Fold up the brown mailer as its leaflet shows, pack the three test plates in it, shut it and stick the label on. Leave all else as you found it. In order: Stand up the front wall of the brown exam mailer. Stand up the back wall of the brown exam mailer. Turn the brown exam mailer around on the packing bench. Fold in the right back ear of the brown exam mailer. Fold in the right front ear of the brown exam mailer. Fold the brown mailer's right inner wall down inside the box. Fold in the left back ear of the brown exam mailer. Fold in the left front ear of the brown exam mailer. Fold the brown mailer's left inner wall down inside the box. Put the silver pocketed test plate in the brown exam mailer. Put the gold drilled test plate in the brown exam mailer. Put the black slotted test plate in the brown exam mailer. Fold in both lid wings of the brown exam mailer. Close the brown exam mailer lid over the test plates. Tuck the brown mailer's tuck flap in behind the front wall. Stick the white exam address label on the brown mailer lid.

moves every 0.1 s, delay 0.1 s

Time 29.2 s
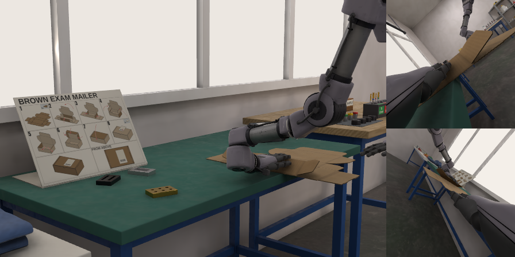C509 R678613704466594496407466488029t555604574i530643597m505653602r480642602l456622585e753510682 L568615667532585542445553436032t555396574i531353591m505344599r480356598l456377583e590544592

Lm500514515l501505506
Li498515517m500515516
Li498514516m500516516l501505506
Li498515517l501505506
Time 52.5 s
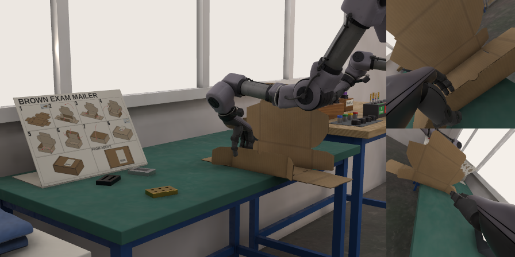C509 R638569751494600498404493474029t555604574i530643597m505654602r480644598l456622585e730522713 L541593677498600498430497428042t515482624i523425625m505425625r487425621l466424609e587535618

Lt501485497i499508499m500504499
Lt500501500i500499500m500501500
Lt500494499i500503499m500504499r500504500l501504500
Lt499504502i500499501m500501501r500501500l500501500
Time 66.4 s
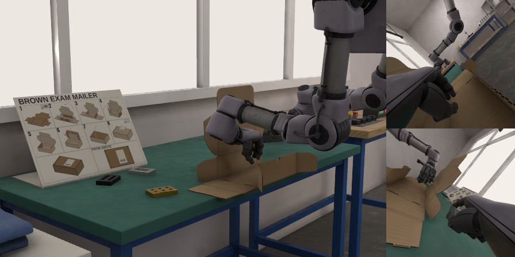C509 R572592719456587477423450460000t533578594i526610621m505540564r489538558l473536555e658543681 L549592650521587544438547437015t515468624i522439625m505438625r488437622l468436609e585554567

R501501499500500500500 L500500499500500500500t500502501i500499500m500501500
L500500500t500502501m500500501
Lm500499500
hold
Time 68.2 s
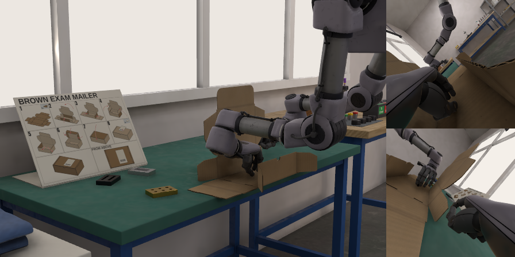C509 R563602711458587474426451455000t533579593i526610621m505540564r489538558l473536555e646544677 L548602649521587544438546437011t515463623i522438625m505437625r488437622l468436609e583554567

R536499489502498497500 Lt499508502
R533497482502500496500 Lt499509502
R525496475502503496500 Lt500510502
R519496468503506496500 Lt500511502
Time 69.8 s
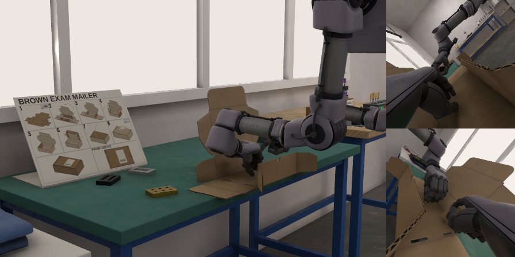C509 R572596675461592495409460487000t533578594i526610621m505540564r489538558l473536555e669554624 L549601650521587544438547437014t516466624i522438625m505437625r488437622l468436609e583554567

R533484507500495494500
R535485514501496493500i500500501
R547488511501499493500 Lt499518503
R559489502501503493500
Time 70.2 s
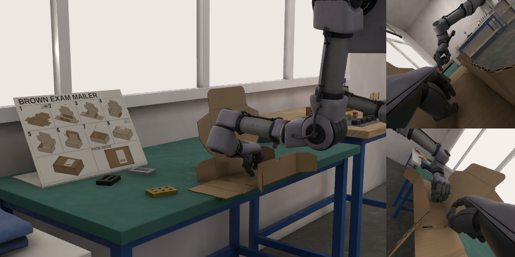C509 R587589678470595494407469481000t533578594i527611621m505540564r489538558l473536555e686550634 L549601650521587544438547437014t515467624i522438625m505437625r488437622l468436609e583554567

R559492480500509493500 Lt498519503
R548494459500513495500
R535501448500516497500
R526510452500515497500 Lt498518502
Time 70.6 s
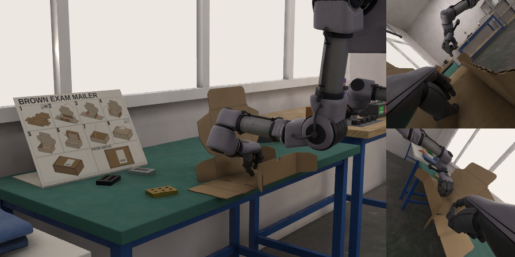C509 R609586668477597498403477494000t533578594i526610622m505540564r489538558l473536555e706538617 L549601650521587544438547437015t515467624i522438625m505437625r488437622l468436609e583554567

R513523471500510498500
R503532491500503499500 Lt498519502
R497524515500496500500 Lt499520503
R494510529500491500500
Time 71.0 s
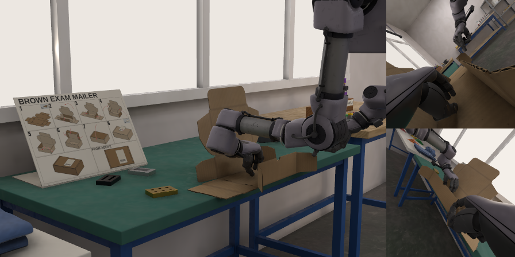C509 R614596659479598501402479505000t533578594i526610622m505540564r489538558l473536555e703536606 L549601650521587544438547437014t515467624i522438625m505437625r488437622l468436609e583554567

R493502536500488500500
R491500536500487500500 Lt499520502
R487500533500487500500i500501499
R481501529500487500500
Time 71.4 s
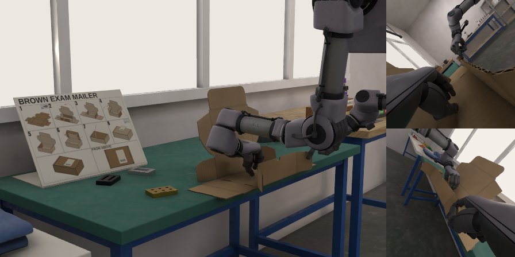C509 R611597673479598497403479488000t533578594i526610622m505540564r489538558l473536555e705541633 L549601650521587544438547437015t515468624i522438625m505437625r488437622l468436609e583554567

R474502524500485500500i500500499
R470501519500484500500
R466501512500483500500
R465501506500481500500i500501500
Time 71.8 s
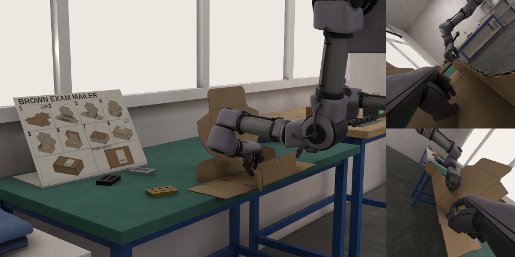C509 R600598683480598493408479467000t533578594i526609621m505540564r489538558l473536555e689549645 L549601650521587544438547437015t515468624i522438625m505437625r488437622l468436609e583554567

R464501499499479501500
R466501493498477502500
R468502485498475503500i500501500
R472502481498476503500
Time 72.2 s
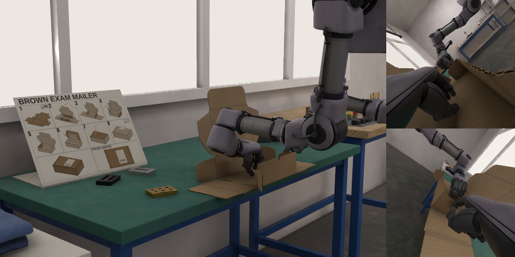C509 R585598682481597485424476440000t533578594i526609622m505540564r489538558l473536555e665554649 L549601650521587544438547437015t515468624i522438625m505437625r488437622l468436609e583554567

R484501486498485501500i500502500 Lt498519502
hold
Ri500502499
R500500499i500502499
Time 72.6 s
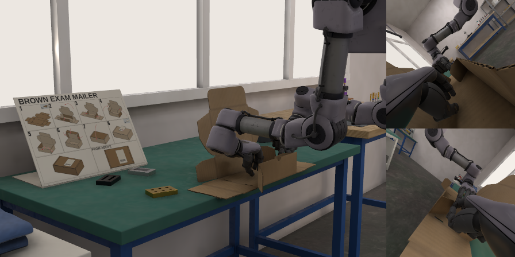C509 R580598677483597480436474428000t533578594i526610622m505540564r489538558l473536555e657554649 L549601650521587544438547437015t515468624i522438625m505437625r488437622l468436609e583554567

Ri500502499
R499500497500498501500
R497501486498490502500 Lt498519503
R494500478496483503500i500501500
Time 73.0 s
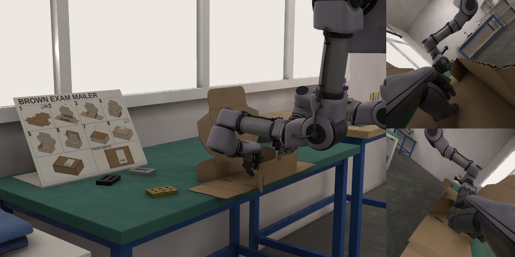C509 R579598676483596480438473426000t533578594i527611621m505540564r489538558l473536555e655554648 L549601650521587544438547437016t515468624i522438625m505437625r488437622l468436609e583554567

R489490492497491502500
R489479513498504501500
R501475526498514501500i500501499
R516477526498518502500i500499500
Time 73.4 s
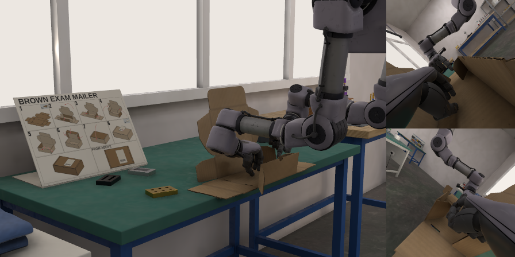C509 R575593676481595475443469424000t533578594i527612621m505540564r489538558l473536555e654554653 L549601650521587544438547437015t515467624i522438625m505437625r488437622l468436609e583554567

R528480523497519503500
R532483519496519504500 Lt497520502
R521490511497512503500
R508497503
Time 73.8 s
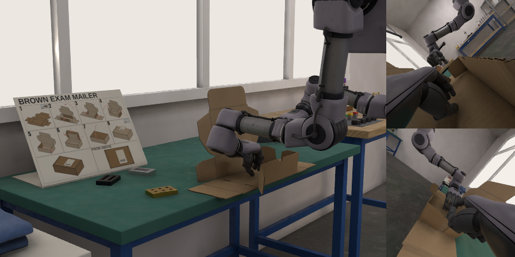C509 R586585685472593477427464442000t533578594i526611621m505540564r489538558l473536555e677549660 L549601650521587544438547437015t515468624i522438625m505437625r488437622l468436609e583554567

hold
hold
Lt498520502
R501500500
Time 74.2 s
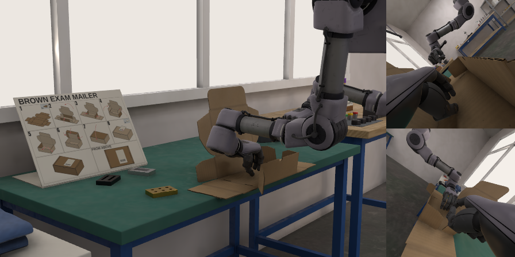C509 R586584685470593477427463443000t533578594i526611621m505540564r489538558l473536555e678549661 L549601650521587544438547437015t515468624i522438625m505437625r488437622l468436609e583554567

R514503497499506502500
R537508492498515505500
R557514487496522507500
R564515486496525508500
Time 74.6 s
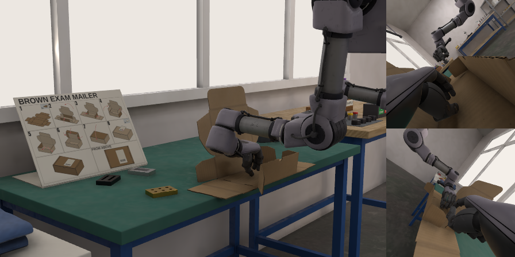C509 R599587683461590481420457458000t533578594i526610621m505540564r489538558l473536555e701539660 L549601650521587544438547437016t515468624i522438625m505437625r488437622l468436609e583554567

R555522488496523511500
R544537492496520513500
R534550496496519515500 Lt500518502
R522553499497516516500
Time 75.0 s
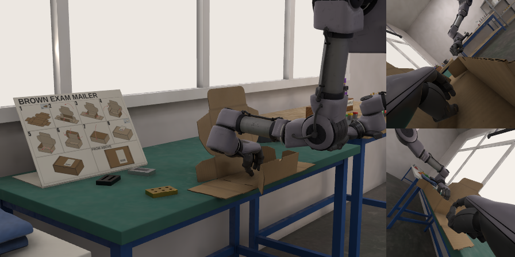C509 R617601680442581490420441486000t533578594i526610621m505540564r489538558l473536555e718527657 L549601650521587544438547437016t514469624i522438625m505437625r488437622l468436609e583554567

R509550500498513517500
R496546499499509516500 Lt500518502
R487538500500507513500
R482528503500505509500 Lt500517502
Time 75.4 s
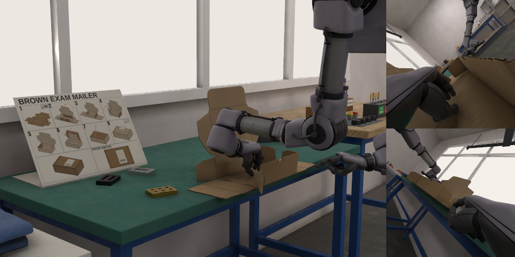C509 R617619681424565499435424499000t533578594i526610621m505540564r489538558l473536555e701542650 L549601650521587544438547437016t515468624i522438625m505437625r488437622l468436609e583554567

R480516506500503505500 Lt500517503
R481507508
R485495508
R493480506499499499500
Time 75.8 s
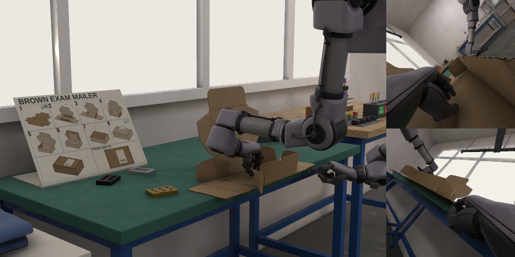C509 R608622684421561501439421500000t533578594i526610621m505540564r489538558l473536555e691547651 L549601650521587544438547437015t515468624i522438625m505437625r488437622l468436609e583554567

R499470503500497497500
R500466503500495496500
R496465504500493495500
R492465506500491494500
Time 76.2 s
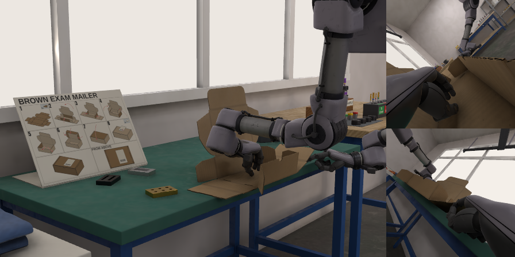C509 R607609685425566496435424496000t533578594i526609622m505540564r489538558l473536555e702541653 L549601650521587544438547437016t515468624i522438625m505437625r488437622l468436609e583554567

R489466506501489493500 Lt500517502
R486466506501486493500i500502499
R483468504501485492500
R479471503502485492500i500503498
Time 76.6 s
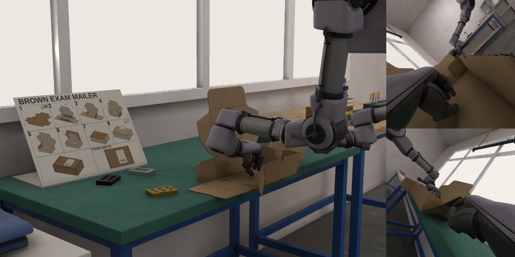C509 R602595687434574483429432482000t533578594i526608622m505540564r489538558l473536555e706536660 L549601650521587544438547437016t515468624i522438625m505437625r488437622l468436609e583554567

R476473501503484491500i500504499 Lt500516503
R473475500504484490500
R471478499505483489500i500503499
R468481498506482489500i500502499
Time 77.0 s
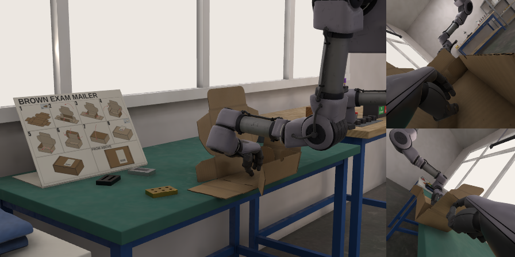C509 R592585687451583474427444461000t533578594i526611621m505540564r489538558l473536555e695541664 L549601650521587544438547437015t515468624i522438625m505437625r488437622l468436609e583554567

R473487498505485491500
R485493499503492494500
hold
Ri500501499 Lt499517502
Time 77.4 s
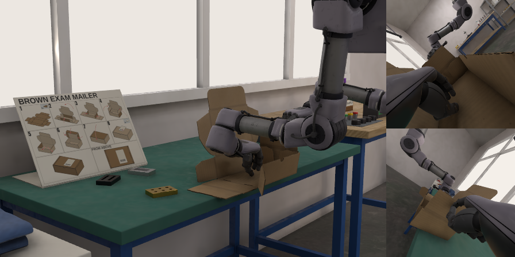C509 R585582687462588473428453448000t533578594i527612621m505540564r489538558l473536555e681547664 L549601650521587544438547437015t516467624i522438625m505437625r488437622l468436609e583554567

Lt499517502
Ri500500499
Ri500499500
R500501498
Ri500501500
hold
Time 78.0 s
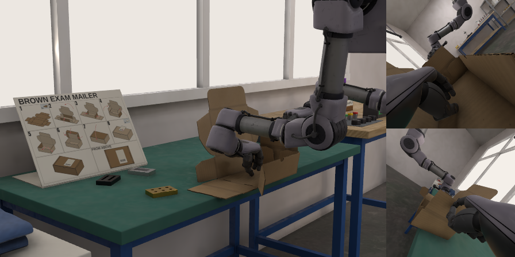C509 R585582686462588472428453449000t533578594i526610620m505540564r489538558l473536555e681547664 L549601650521587544438547437015t515468624i522438625m505437625r488437622l468436609e583554567

Ri500501500 Lt499517502
Ri500499501
R503501499499501501500
R517510501497508506500
R535521503494518512500 L501503498t499519502i500499500m500499500r500499500l500499500
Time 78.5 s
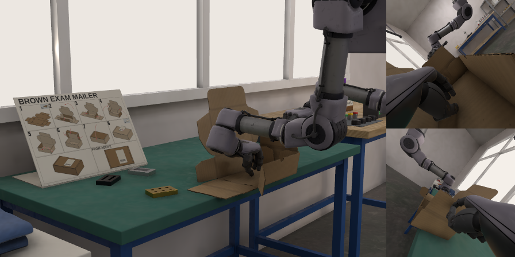C509 R585582686460587472428451450000t533578594i526609622m505540564r489538558l473536555e686545664 L549601650521587544438547437015t515468624i522438625m505437625r488437622l468436609e583554567

R544530502493523514500 L500480494501500501500
R543532501494523513500i500501500 L496453488502500502500t499520501i500498500m500498500r500498500l500498500
R543517507499514502500 L485440477502499503500t500504500i500497500m500498500r500498500l500498500
R545495513503503489500 L476446467501498502500t501491499m500498500r500497500l499498500
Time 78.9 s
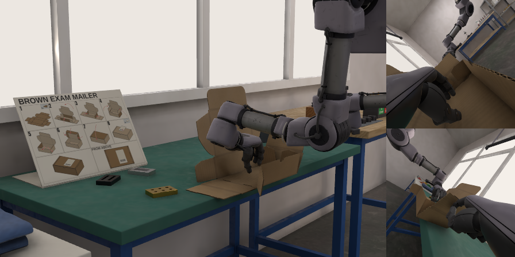C509 R602593688438576480427435477000t533578594i526610622m505540564r489538558l473536555e708533664 L548588646519587545437546437035t514486626i522436625m505436625r488436622l468435609e584555562

R540488498505500483500 L468461457498497499500t501489499i500497500m500497500r500497500l499497500
R530495471504503483500 L462476449496496496500i500497500m500496500r500497500l499497500
R516504450503507487500 L458484444494494493500t500498499i500496500m500496500r500497500l499496500
R506507444502509491500 L457485446493492490500t500499499i500499500m500499500r500499500l500499500
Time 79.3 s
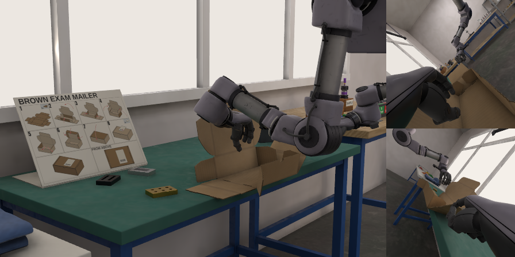C509 R618591684457589487414455476000t533578594i526610622m505540564r489538558l473536555e722517665 L534574628518588543442545432029t515476625i522432625m505432625r487432622l467431609e564552535

R490509452502508494500 L463486464494487484500t500502500i500497500m500498500r500497500l499497500
R476512461502506496500 L469488482494482477500l500498500
R465515468501503497500 L475490495494478472500t500503500i500497500m500497500r500497500l499498500
R458516470 L478489503494476470500
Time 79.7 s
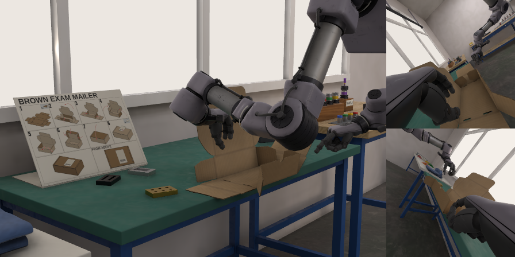C509 R613595664463593493409462484000t533578594i526610622m505540564r489538558l473536555e712535627 L520568615533585540470550419033t515477624i523429625m505429625r487429622l467428609e550542519

R462513475 L480490505494475469500t500502500i500498500m500498500r500498500l500498500
R479507486500500499500 L481491505494474468500i500499500
L483492506494474468500t500502500i500499500m500498500r500498500l500498500
L484492506494474468500i500499500r500499500
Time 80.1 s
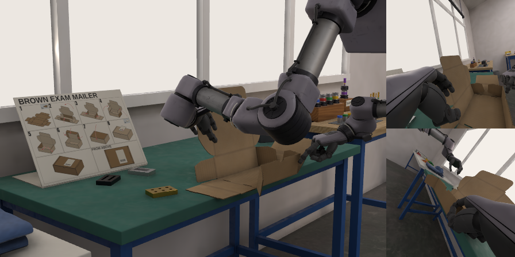C509 R600600656465593494408464485000t533578594i526610622m505540564r489538558l473536555e695543611 L512563617553569549524544413037t515479624i523427625m505427625r487427622l466426609e548539515

L482492505494474468500t500502500i500498500m500498500r500498500l500498500
L481491506493473468500r500499500
L479495514490477469500t500502500i500498500m500498500r500498500l500498500
L473501531484483468500
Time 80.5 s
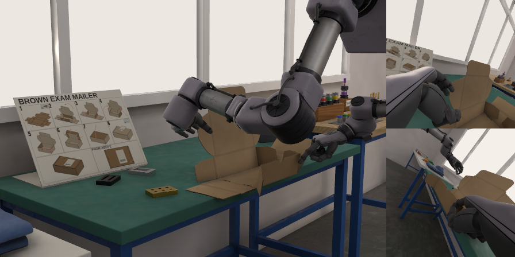C509 R601600656465593494408464485000t533578594i526610622m505540564r489538558l473536555e695543611 L505559620559549564567514428041t515481624i523425625m505425625r487425622l466424609e551540515

L473505536483491474500
L484502524489496486500
L496501506
hold
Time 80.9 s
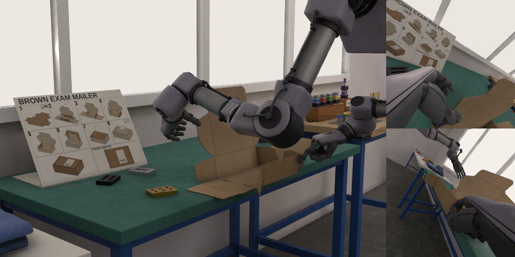C509 R601600657465593494408464485000t533578594i526610622m505540564r489538558l473536555e695543611 L496560631565541564575480437043t515482624i523424625m505424625r487424622l466424609e548545532

hold
hold
hold
R499500501
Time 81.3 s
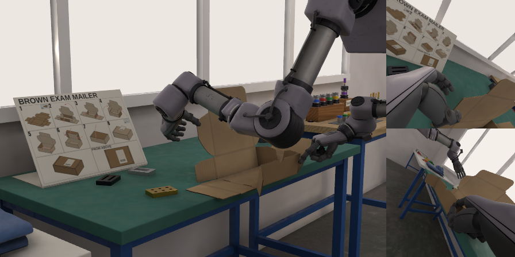C509 R601600656465593494408464485000t533578594i526610622m505540564r489538558l473536555e695543611 L497560630565541564575480437043t515482624i523424625m505424625r487424622l466424609e548545532

R499499502
hold
hold
hold
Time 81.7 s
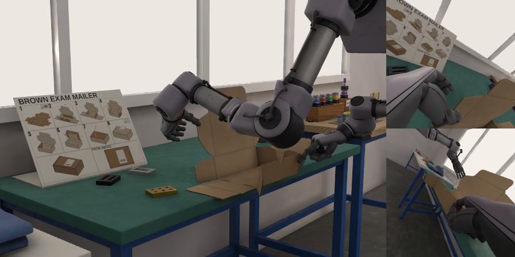C509 R601599657465593494408464485000t533578594i526610622m505540564r489538558l473536555e695543612 L497560630565541564575480437043t515482624i523424625m505424625r487424622l466424609e548545532

L506504506t500499500r500501500l500501500
L512508512500501500500t500494500i500503500m500501500r500503500l500502500
L516511516t500499500i500501500r500502500
L516510516501501500500t500498500i500503500m500504500r500503500l501503500
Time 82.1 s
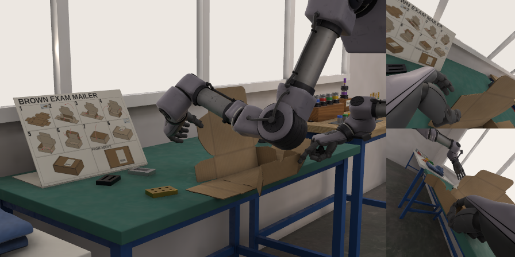C509 R601599657465593494408464485000t533578594i526610622m505540564r489538558l473536555e695543612 L501563634566541563574480436039t515479624i523426625m505424625r487426622l466425609e552548537

L515510515501502501500t500494499i500503500m500502500
L514509514t500499500i500501500l500501500
L509505510t500499500i500501500m500501500
Lt500503500
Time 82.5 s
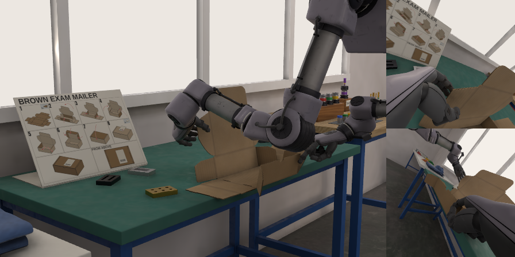C509 R601599657465593494408464485000t533578594i526610622m505540564r489538558l473536555e695543612 L506566640566541562573481435035t515477624i523428625m505427625r487428622l466427609e558551544

Lt500502500
L499500499t500500501i500501500m500501500r500502500l500502500
Lt500496500i500504500m500505500r500505500l501505500
Lr500505500
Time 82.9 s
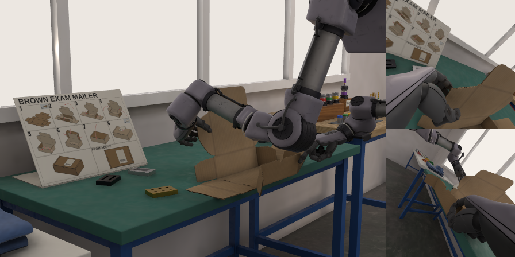C509 R601599657465593494408464485000t533578594i526610622m505540564r489538558l473536555e695543612 L506566640566541562573481435033t515477624i523430625m505429625r487430622l467429609e558551544

Lt500495500i500504500m500505500r500505500l501505500
Li500504500m500505500r500505500l501505500
Lt500497500i500504500m500505500r500505500l501505500
Lt500496500i500504500m500505500r500505500l501505500
